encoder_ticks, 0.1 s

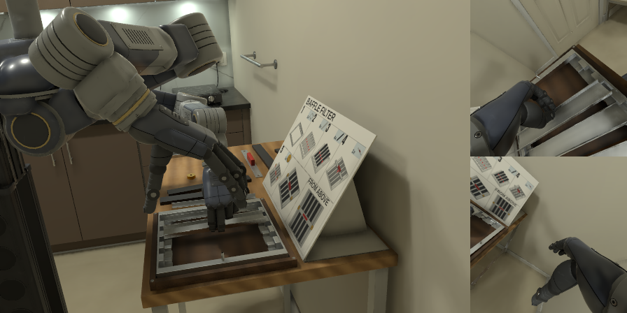R joints 7 113 76 104 -80 -111 -107, 329 -473 1136, 0 0 -100, 100 0 0, 96, tips 15 -12 123, 21 106 124, 4 106 125, -13 107 122, -28 104 102. L joints -1 71 -82 82 74 -69 -10, 381 -147 910, 1 19 -98, 0 98 19, 0, tips 15 -41 124, 23 -53 125, 6 -53 125, -10 -43 56, -22 -41 51. Torso joints 586. Base. Camera 317 -968 1370, 14 93 -34, 98 -17 -7
2128,3332,2915,3235,1135,790,831,96,15,-12,123,21,106,124,4,106,125,-13,107,122,-28,104,102,2035,2851,1115,2979,2885,1266,1931,0,15,-41,124,23,-53,125,6,-53,125,-10,-43,56,-22,-41,51,586,0,0,2048

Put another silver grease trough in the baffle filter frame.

2128,3332,2915,3235,1135,790,831,96,15,-12,123,21,106,124,4,106,125,-13,107,122,-28,104,102,2028,2848,1112,2967,2888,1263,1915,0,15,-56,118,22,-46,122,6,-46,121,-10,-43,55,-21,-41,51,586,0,0,2048
